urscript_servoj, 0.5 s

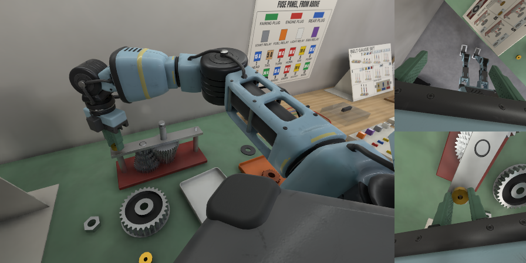R joints 127 35 -105 72 -79 87 -62, 609 -272 137, 0 -1 -100, -99 -13 0, 27. L joints 5 144 43 95 141 -94 37, 425 260 398, 0 0 -100, 0 -100 0, 110. Torso joints 430. Base. Head -54 36. Camera 153 -71 495, 48 -65 -58, -81 -59 0
servoj([2.2114, 0.6132, -1.8292, 1.2513, -1.3727, 1.5121, -1.0888]) # right
rq_move(193) # right
servoj([0.0796, 2.5152, 0.7572, 1.6581, 2.4560, -1.6411, 0.6516]) # left
rq_move(0) # left
set_torso([0.430])
set_base([0.000, 0.000, 0.0000])
set_head([-0.9371, 0.6236])

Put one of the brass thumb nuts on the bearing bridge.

servoj([2.2648, 0.6056, -1.9155, 1.2585, -1.3098, 1.4627, -0.0128]) # right
rq_move(254) # right
servoj([0.0846, 2.5157, 0.7592, 1.6526, 2.4575, -1.6466, 0.6501]) # left
set_torso([0.428])
set_base([0.000, 0.000, 0.0001])
set_head([-0.9356, 0.6238])
